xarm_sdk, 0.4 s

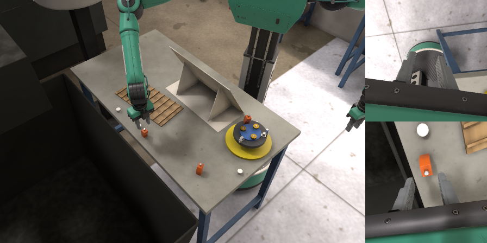R 621 -345 959, 0 1 -100, -89 46 1, 40. L 270 516 1007, 0 0 -100, 75 -66 0, 35. Base. Camera 1337 211 2023, -58 -29 -76, -44 90 -1
right.set_servo_cartesian([620.7, -345.2, 959.3, 179.5, 0.7, -117.2])
right.set_gripper_position(309)
left.set_servo_cartesian([270.2, 515.6, 1006.7, -179.9, 0.0, 48.9])
left.set_gripper_position(274)
base.move(0.0, 0.0, 0.0)

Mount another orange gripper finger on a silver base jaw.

right.set_servo_cartesian([620.9, -345.0, 955.5, 179.7, 0.6, -117.3])
left.set_servo_cartesian([270.1, 516.2, 1006.5, -179.9, 0.0, 48.9])
base.move(0.0, -0.1, 0.0)
